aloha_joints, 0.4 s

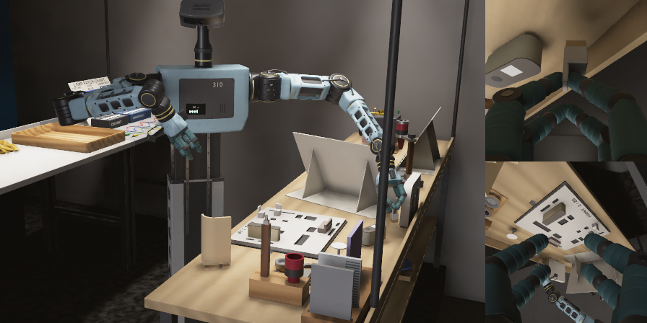R joints 71 60 -63 120 -69 79 46, 381 -104 295, -12 54 -83, -98 -22 0, 34, tips 18 -25 131, 19 25 131, -19 25 131, -19 -25 131. L joints 84 96 -120 85 -63 23 53, 427 587 74, 56 -3 -83, 10 100 3, 0, tips 19 6 130, 19 -8 130, -19 -5 130, -19 5 130. Torso joints 793. Base. Camera 2219 -425 743, -94 25 -25, 25 97 2
[1.467, 1.675, -2.091, 1.482, -1.096, 0.398, 0.921, 0.00, 0.019, 0.006, 0.130, 0.019, -0.008, 0.130, -0.019, -0.005, 0.130, -0.019, 0.005, 0.130, 1.242, 1.042, -1.096, 2.101, -1.212, 1.387, 0.807, 0.30, 0.018, -0.025, 0.131, 0.019, 0.025, 0.131, -0.019, 0.025, 0.131, -0.019, -0.025, 0.131, 0.793, 0.000, 0.000, 0.000]

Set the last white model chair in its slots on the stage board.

[1.569, 1.718, -2.124, 1.439, -0.725, 0.806, 0.015, 0.00, 0.019, -0.019, 0.113, 0.019, 0.030, 0.102, -0.019, 0.029, 0.101, -0.019, -0.029, 0.101, 1.242, 1.042, -1.096, 2.101, -1.213, 1.387, 0.807, 0.30, 0.018, -0.025, 0.131, 0.019, 0.025, 0.131, -0.019, 0.025, 0.131, -0.019, -0.025, 0.131, 0.793, 0.000, 0.000, 0.000]
